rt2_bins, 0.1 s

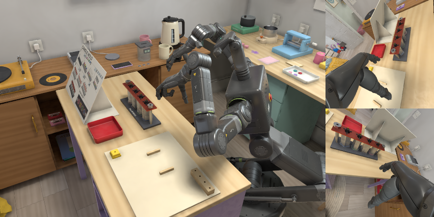R 477 -51 187, 0 0 -100, 93 38 0, 96, tips 15 -12 123, 24 105 124, 6 106 125, -10 40 66, -22 39 60. L 389 329 237, 0 0 -100, -100 0 0, 96, tips 15 12 123, 24 -105 124, 6 -106 125, -10 -40 66, -22 -39 60. Base. Camera 86 1283 878, 28 -77 -57, -94 -34 0

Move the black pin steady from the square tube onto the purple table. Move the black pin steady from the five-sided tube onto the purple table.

0 128 127 128 128 128 128 0 128 128 128 128 128 128 128 128 128 128 128 128 128 128 128 128 127 128 128 128 128 0 128 128 128 128 128 128 128 128 128 128 128 128 128 128 128 142 118 139
